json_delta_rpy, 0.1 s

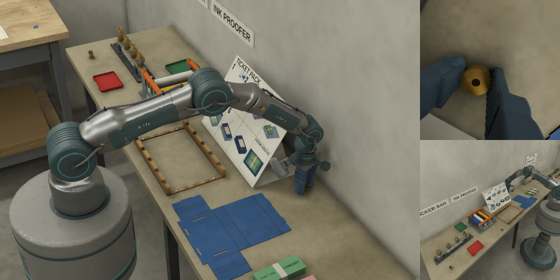R 732 -116 12, -1 0 -100, -94 -34 1, 29. Base. Camera -159 -1248 1324, 35 71 -61, 90 -45 -1

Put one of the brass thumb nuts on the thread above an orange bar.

{"arm": {"grip": 0.00}}
